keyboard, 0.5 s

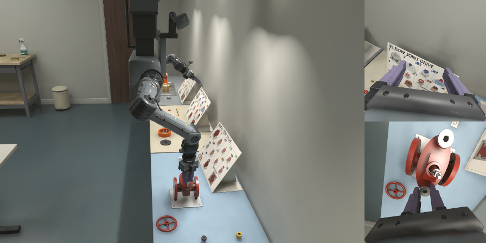R 56 888 1195, -1 100 0, 81 0 59, 27. L 133 647 2252, 70 64 32, 42 0 -91, 94. Base. Camera 1856, 1 42 91, 100 -3 0

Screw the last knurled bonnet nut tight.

R> q1 z10
